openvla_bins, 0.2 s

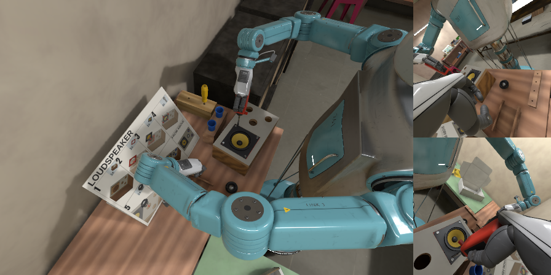R 128 -125 834, 0 54 84, -30 81 -51, 35, tips 18 19 124, 20 70 125, 4 69 125. L -50 139 763, -1 50 86, -83 47 -28, 5, tips 17 -33 107, 18 -61 108, 6 -44 74. Base. Camera 1734, 0 -50 -87

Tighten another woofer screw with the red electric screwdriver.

128 126 125 128 120 116 54 128 128 128 128 128 128 128 129 129 128 128 128 128 128 128 12 128 128 128 128 128 128 128 128 128 128 128 128
